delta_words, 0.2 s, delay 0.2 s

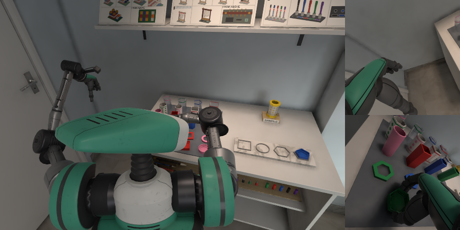R -121 756 819, -1 100 -1, 61 1 80, 56, tips 15 10 124, 24 81 125, 7 81 125, -10 40 65, -21 39 59. L -440 498 901, 0 100 0, 1 0 -100, 96, tips 15 12 123, 21 -106 124, 4 -106 125, -13 -107 122, -28 -104 102. Base. Camera 784, -3 59 81, 100 5 0

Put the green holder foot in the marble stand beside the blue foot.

R right 3 up 18 near 1 close 17t501516499i499491499m500492499r500500495l501501496 B500500500
